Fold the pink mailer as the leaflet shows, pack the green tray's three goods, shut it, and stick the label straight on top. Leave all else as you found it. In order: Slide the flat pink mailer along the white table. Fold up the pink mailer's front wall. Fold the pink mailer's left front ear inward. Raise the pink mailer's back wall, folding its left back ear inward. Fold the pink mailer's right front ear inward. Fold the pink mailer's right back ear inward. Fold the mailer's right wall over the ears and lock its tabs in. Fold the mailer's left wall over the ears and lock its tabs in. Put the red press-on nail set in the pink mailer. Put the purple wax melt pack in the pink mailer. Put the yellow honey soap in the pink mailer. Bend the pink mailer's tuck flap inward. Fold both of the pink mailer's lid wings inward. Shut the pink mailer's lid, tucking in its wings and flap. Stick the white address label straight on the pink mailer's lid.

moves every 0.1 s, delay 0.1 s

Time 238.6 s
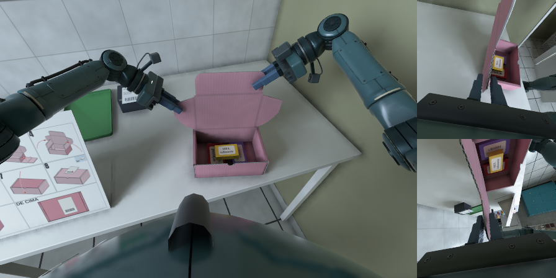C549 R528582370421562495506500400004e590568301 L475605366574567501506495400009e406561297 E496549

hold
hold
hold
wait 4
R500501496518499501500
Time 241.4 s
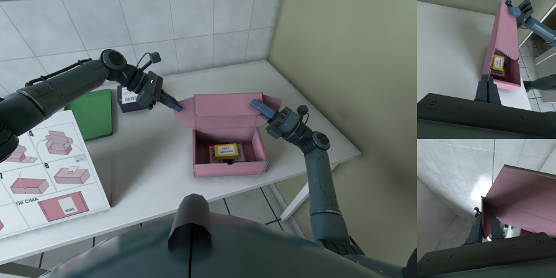C549 R528593364419468548497585552025e561614263 L475605367574568502506496400002e406560297 E496549

hold
hold
hold
R510499492490499499500
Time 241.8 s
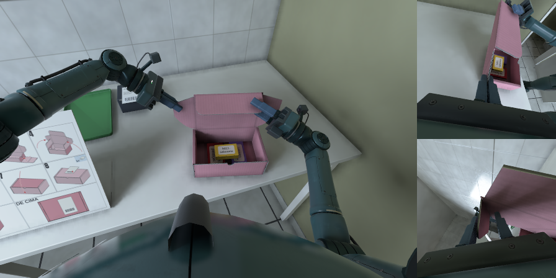C549 R528593364418468548497585552036e561614263 L475605367574568502506496400002e406560297 E496549

R525497478475499497500
R535494478480496490500
R538492491500488482500
R539492505516480477500
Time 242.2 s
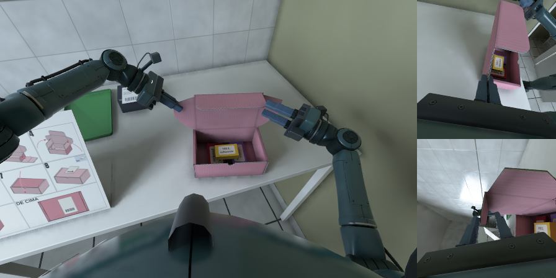C549 R541591357411491545508594534036e578611259 L475605367574568501506496400002e406560298 E496549

R538491512526476474500
R537490513531474473500
R538490513532473472500
R530494513532473471500
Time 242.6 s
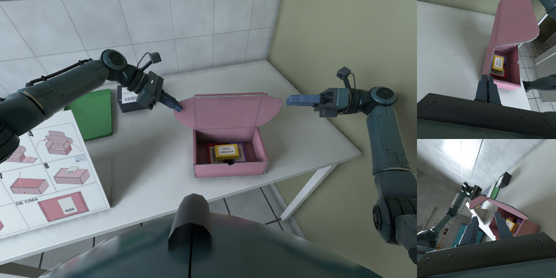C549 R558587362402519511520561576036e592590284 L475605366574567501506495400002e406560297 E496549

R515500514532473471500
R499507515532473471500
R489511515533473471500
R489509512524480478500
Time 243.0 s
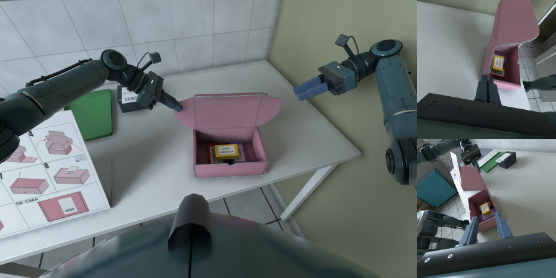C549 R559590369420559494500509600036e591572299 L475605366574567501506496400002e406560297 E496549

R495503506511492490500
hold
R500501500
R499500500
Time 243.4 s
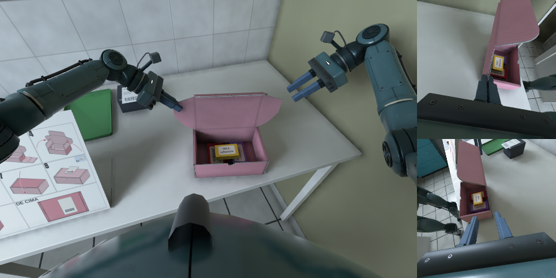C549 R558591370426567495493500600036e590571299 L475605366574567501506496400002e406560297 E496549

hold
hold
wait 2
Re507494499
Re511491498
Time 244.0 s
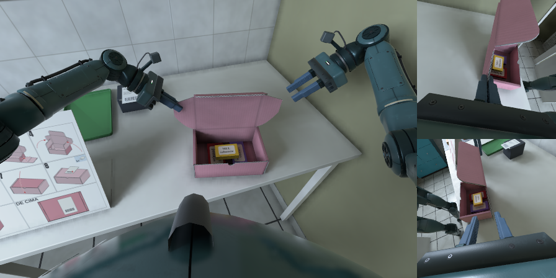C549 R558591370426567495493500600036e591570299 L475605366574567501506496400002e406560297 E496549

Re511491498
Re510492498
hold
hold
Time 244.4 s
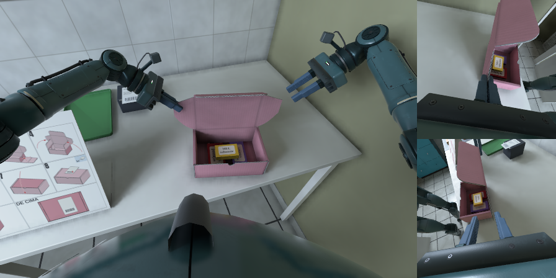C549 R558591370426567495493500600036e595567298 L475605366574567501506496400002e406560297 E496549

hold
R490513506497500500500
R479525511495501499500
R473527508
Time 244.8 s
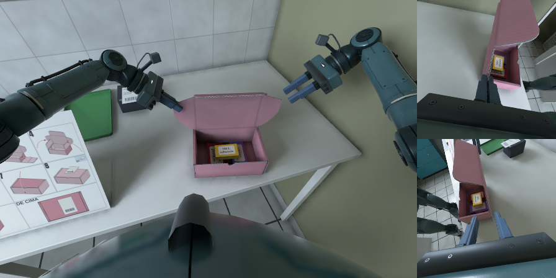C549 R553596372426567493494504600036e590567301 L475605366574567501506496400002e406560297 E496549

R476523501499500500500
R486514499
R495504500
R499500500
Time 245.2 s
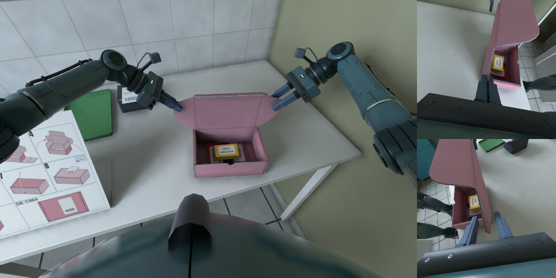C549 R546602373426567492494505600036e587570302 L475605366574567501506496400002e406560297 E496549

R500500500500500500464
hold
hold
hold
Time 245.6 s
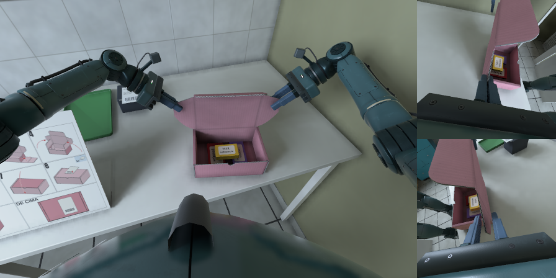C549 R546602373426567492494505600015e587570302 L475605366574567501506496400002e406560297 E496549

hold
hold
hold
hold
hold
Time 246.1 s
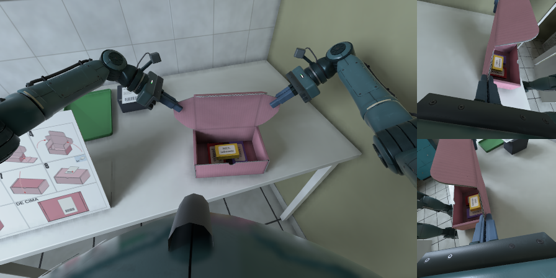C549 R546602373426567492494505600002e587571302 L475605366574567501506495400002e406560297 E496549

hold
R500500497502510499500 L501500498502490500500
R500501494504519499500 L501499495504481501500e468496482
R499501491504522499500 L502499491504478500500e468491482
R498501492502523499500 L504499492502477500500e475485486
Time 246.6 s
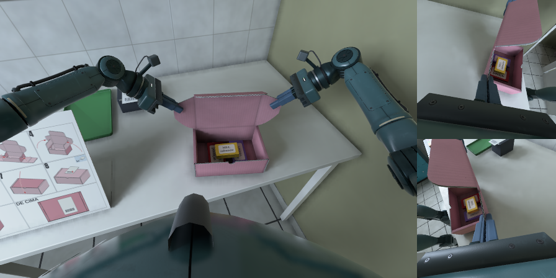C549 R546602371426566513517500599002e597579290 L475605365571568521529499404002e395559292 E496549

R497500492501524499500 L504499493501476500500e483477493
R496500493500523499500e520506473 L505500493500477500500e490476497
R496500494500521498500 L506500493499479500500e496487499
R496500494500520498500 L507500494499481500500e500504499
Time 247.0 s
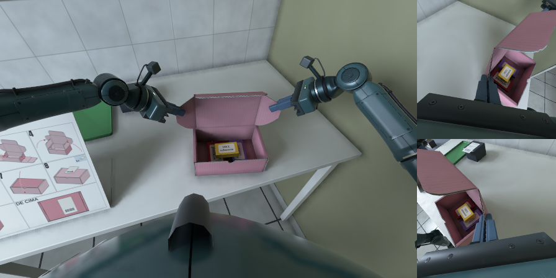C549 R545602368435566538550500586002e606583277 L477605361559567545560500420002e390551289 E496549

R495501494500521499500 L507501494500480500500e503517499
R493501494501523499500 L508501494500477500500e508520502
R492501493502525499500 L510501495501474500500
R491501492503527499500 L511501495501472499500
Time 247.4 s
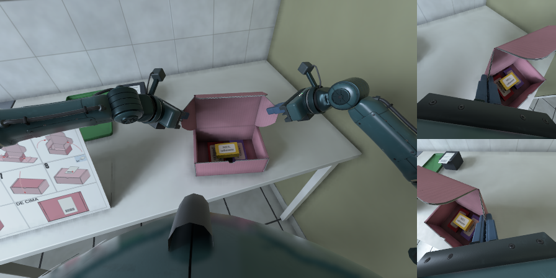C549 R543603365453566559578500562002e608586270 L480605358539566564585501447002e393559289 E496549

R490501492504528500500 L512502495502471499500
R489502492506528501500 L512503494504471498500
R489503492508528502500 L512504493507471498500e541526512
R490505490511526503500 L511506492510473497500e542524509
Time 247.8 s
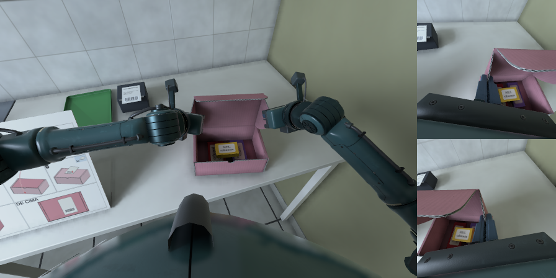C549 R539603361484560578598499521002e598598267 L485606355507559580600502490002e408571294 E496549

R491507488515522504500 L510508490513478497500e538525503
R493510486520515504500 L507511487518484497500e529526496
R496512485523508502500 L505514484522490498500e520524492
R498514484525502500500 L503516484523497500500e512520490
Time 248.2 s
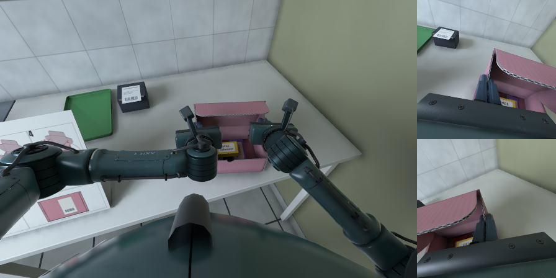C549 R537607355503535594600505495002e587609252 L488610350486535593599496516002e422582294 E496549

R500516485525498499500 L501518485523501502500e507518489
R499517488523496497500e490506458 L500518487521503504500e506515490
R499517490520495496500e491504470 L499517489518503504500e506513492
R498513492513496497500e497501485 L500513492513503503500
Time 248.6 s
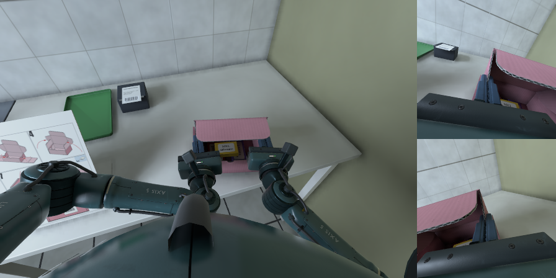C549 R538614349500501600600506500002e585612234 L487617345489502599599495511002e424589289 E496549

R498507497506498498500
R497502500
hold
L502501500500501501500
hold
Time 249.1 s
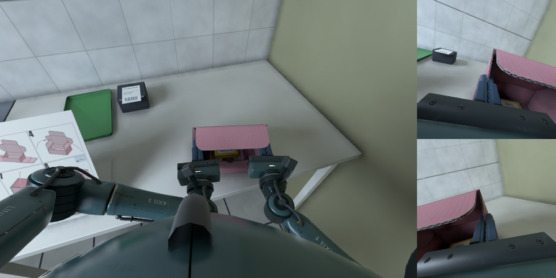C549 R538616348499496600600505501002e585612233 L487618344490497599599496510002e425590289 E496549

hold
L502500499500501501522
R497501500500499498500
hold
R500500501
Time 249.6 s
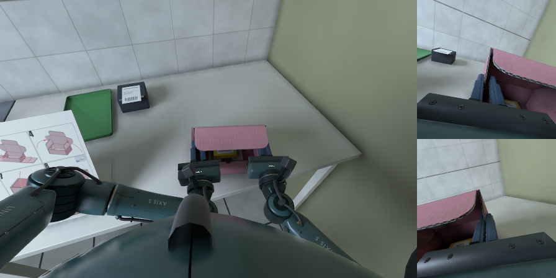C549 R537616348497497600600504503002e585612233 L488618343491497600600496509022e425590289 E496549

hold
hold
L499500497498501501500
L497499480491505502500
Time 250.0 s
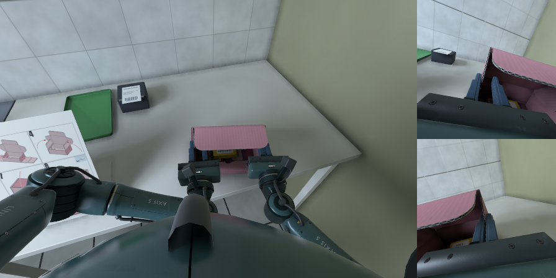C549 R537616348497497600600504503002e585612233 L488618343492498600600497508024e424589289 E496549

L493497467485510503500
L482495475484516503500e451475498
L474493489486521503476e439459497
L475489495485523505500e437448493
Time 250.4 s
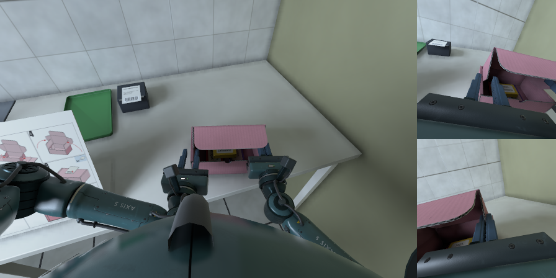C549 R537616348497497600600504503002e585612233 L481616333514521597599501485020e403579287 E496549

L482483494482523507500e445441490
L492477493480523509500e459436492
L500474493480523511500e473432496
L504473494481521511500e488430501
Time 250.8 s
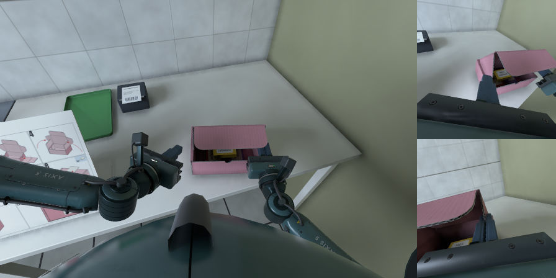C549 R537616349497497600600504503002e585612233 L476607330540550577588504452000e385551284 E496549

L506474494482519511500
L518479496485511508500
L534485498489500505500
L544493501493492504500e554485538
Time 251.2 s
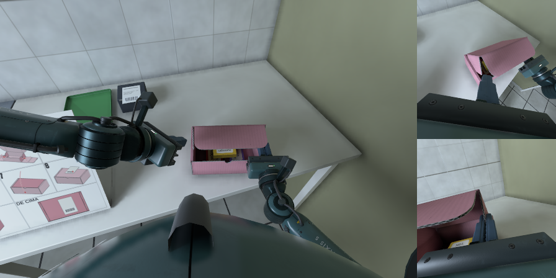C549 R537616349498497600600504503002e585612233 L485598328544570556579500438000e393529291 E496549

L546500502497486502500e563500538
L546505502500483500500e565511533
R500500500501500500522 L544507503501483499500e563516525
L532515504502488498500e547521515
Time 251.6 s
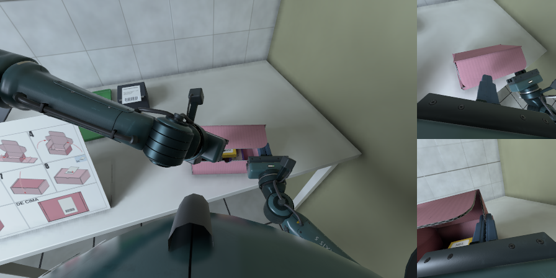C549 R537616349498497600600503503006e585612233 L505599329529572563591500458000e421532305 E496549

R500500500500500500500 L514525505503495498500e521522507
R504498487494497498500e517491492 L502522505
R509497469486492495500e543478485
R518496471482485494500e562462491
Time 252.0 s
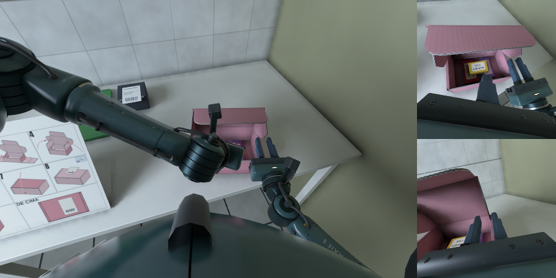C549 R540615342492507599600500508024e594607229 L509607331527570566593500463000e427539307 E496549

R525494487483478495476e569444506
R522494503484477495500e565436526
R515495513484479494500e552433544
R512497517485482493500e538433549
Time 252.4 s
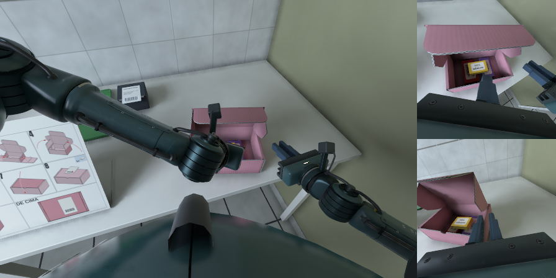C549 R548613341463533587592498540003e621581240 L508607331527570566593500462000e426539307 E496549

R511498517487487493500e522446541
R509499515489490494500e510463530
R506500514491491495500
R504500514491492495500
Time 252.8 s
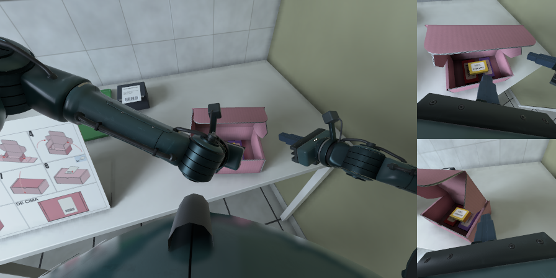C549 R552612348452550573583497556000e627563254 L508607331527570566593500462000e427539307 E496549

R503499515491491494500 L500501500
R501499516491490493500
R497499518491489493500
R495499519491488493500
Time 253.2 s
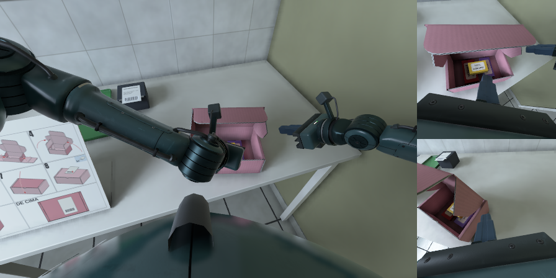C549 R553612356449563558573497568000e625558265 L508607331527570566593500462000e427539307 E496549

R491500523491486492500e482514531
R483501530490483490500e471518543
R475503534490480489500e460512554
R471502535492479488500
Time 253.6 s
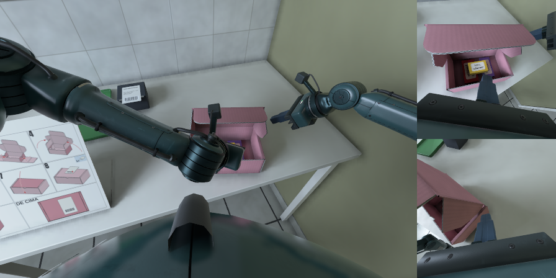C549 R545612368447577534553499585000e612563284 L508607331527570566593500462000e426539307 E496549

R466505530494479488500
R461509524495479488500
R454513516498479490500
R449517506501479492500
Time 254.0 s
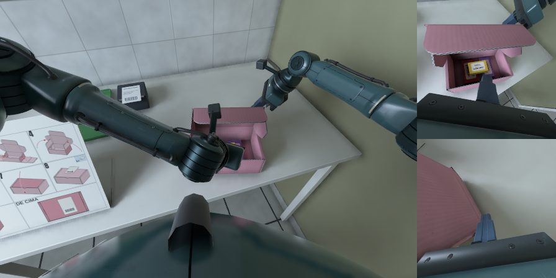C549 R527615379453587512521499598000e587563304 L508607331527570566593500462000e427539307 E496549

R450522500502481493500
R453525498502483494500
R464530496501488496500
R479534493500494498500
